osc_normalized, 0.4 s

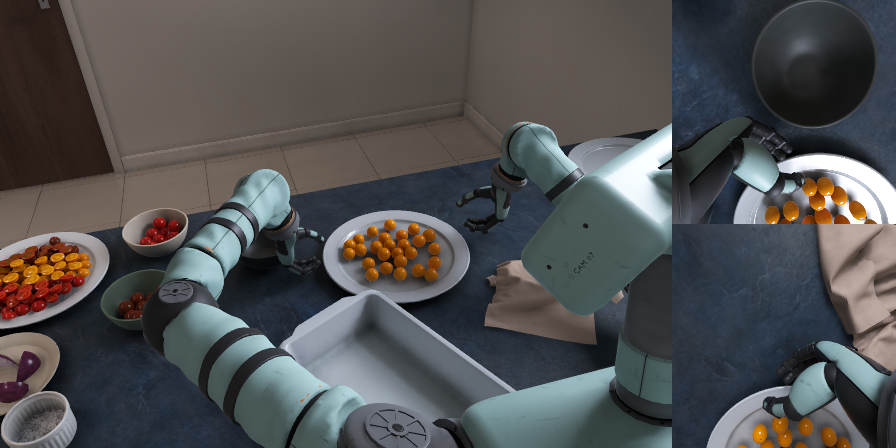R 666 -119 55, 58 63 -52, -36 -37 -86, 29, tips 13 19 104, 18 61 105, 3 60 105. L 648 190 51, 35 -78 -51, 21 -47 86, 29, tips 13 -19 104, 18 -60 106, 4 -60 105. Camera -182 320 712, 79 -16 -58, -24 -97 -6

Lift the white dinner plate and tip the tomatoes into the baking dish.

[-0.001, 0.002, -0.021, 0.000, 0.000, 0.000, 0.29, 0.000, 0.000, 0.000, 0.000, 0.000, 0.000, 0.000, 0.000, 0.000, 0.002, 0.001, -0.003, 0.000, 0.000, 0.000, 0.29, 0.000, 0.000, 0.000, 0.000, 0.000, 0.000, 0.000, 0.000, 0.000]
